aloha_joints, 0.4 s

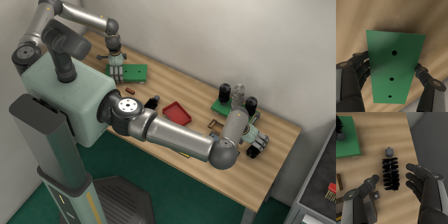R joints 80 86 -105 104 -47 -31 -163, 486 -583 84, 37 -32 -87, -17 -95 27, 61, tips 0 -39 145, 23 40 147, 0 40 147, -23 40 147. L joints 90 35 -119 97 -61 -3 2, 513 210 37, 1 0 -100, 85 52 1, 97, tips 0 60 145, 23 -55 146, 0 -55 147, -23 -55 147. Torso joints 785. Base. Camera -534 -845 1696, 47 34 -81, 55 -83 -3
[1.578, 0.614, -2.085, 1.686, -1.061, -0.060, 0.036, 0.77, 0.000, 0.060, 0.145, 0.023, -0.055, 0.146, 0.000, -0.055, 0.147, -0.023, -0.055, 0.147, 1.392, 1.493, -1.836, 1.809, -0.823, -0.537, -2.837, 0.49, 0.000, -0.039, 0.145, 0.023, 0.040, 0.147, 0.000, 0.040, 0.147, -0.023, 0.040, 0.147, 0.785, 0.000, 0.000, 0.000]

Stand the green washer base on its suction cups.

[1.577, 0.618, -2.086, 1.692, -1.055, -0.070, 0.037, 0.66, 0.000, 0.040, 0.145, 0.023, -0.044, 0.146, 0.000, -0.044, 0.147, -0.023, -0.044, 0.147, 1.383, 1.489, -1.841, 1.795, -0.804, -0.532, -2.848, 0.54, 0.000, -0.044, 0.145, 0.023, 0.042, 0.147, 0.000, 0.042, 0.147, -0.023, 0.042, 0.147, 0.785, 0.000, 0.000, 0.000]
